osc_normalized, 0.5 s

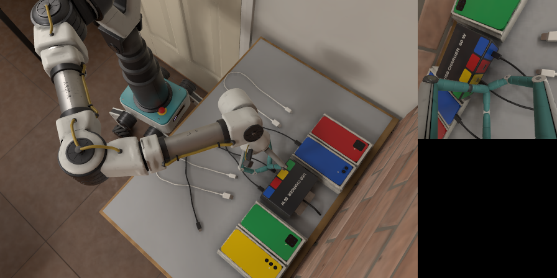R 695 -188 7, 47 -7 -88, -87 14 -48, 0, tips 0 -3 164, 8 2 166, -8 2 166. Camera 718 -477 955, -24 28 -93, 85 52 -6

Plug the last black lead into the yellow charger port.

[0.028, -0.002, 0.003, 0.000, 0.000, 0.000, 1.00, 0.000, 0.000, 0.000, 0.000, 0.000, 0.000, 0.000, 0.000, 0.000]
